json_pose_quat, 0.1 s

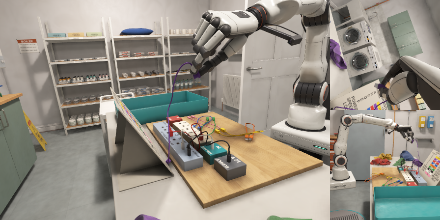R 773 -49 349, 43 -51 -75, 90 23 36, 0, tips 22 52 176, 23 81 178, 9 64 89, -14 61 80, -31 59 72. Base. Camera 1134 312 388, -53 -80 -29, -82 57 -6
{"arm": {"position": [0.773, -0.049, 0.349], "rotation": [0.351, 0.619, 0.700, -0.054], "gripper": 0.000, "thumb": [0.022, 0.052, 0.176], "index": [0.023, 0.081, 0.178], "middle": [0.009, 0.064, 0.089], "ring": [-0.014, 0.061, 0.080], "little": [-0.031, 0.059, 0.072]}, "base": [0.000, 0.000, 0.000]}

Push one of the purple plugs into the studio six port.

{"arm": {"position": [0.791, -0.079, 0.382], "rotation": [0.415, 0.573, 0.700, -0.094], "thumb": [0.024, 0.070, 0.170], "index": [0.025, 0.066, 0.172], "middle": [0.009, 0.064, 0.088], "ring": [-0.014, 0.060, 0.080], "little": [-0.030, 0.059, 0.072]}}
